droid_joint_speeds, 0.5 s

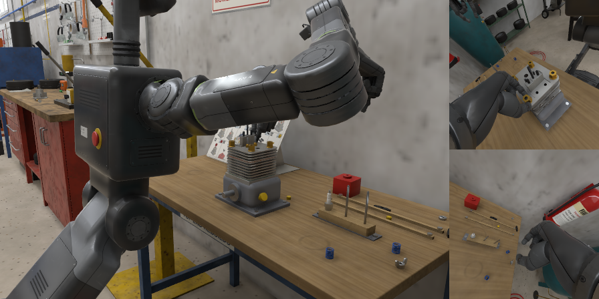R joints 148 78 -113 118 -96 89 -128, 413 -379 1113, 0 -1 -100, 97 -25 0, 14, tips 14 27 124, 15 68 125, 7 43 74, -10 40 66, -22 39 59. L joints 85 19 -68 69 113 -96 -52, 469 33 967, -24 8 -97, 34 94 0, 6, tips 14 -33 125, 15 -63 126, 6 -44 64, -10 -43 57, -22 -42 52. Torso joints 251. Base. Camera -352 -892 1233, 58 78 -24, 80 -60 -1

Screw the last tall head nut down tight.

[0.00, 0.01, 0.00, 0.00, 0.00, 0.00, -0.01, 0.85, 0.000, 0.000, 0.000, 0.000, 0.000, 0.000, 0.000, 0.000, 0.000, 0.000, 0.000, 0.000, 0.000, 0.000, 0.000, -0.05, 0.59, -0.11, 1.05, -0.72, 1.00, 2.04, 0.87, -0.001, 0.010, 0.001, -0.001, -0.010, -0.001, 0.000, 0.002, 0.010, -0.002, 0.002, 0.004, 0.001, 0.002, 0.003, 0.000, 0.000, 0.000, 0.000]
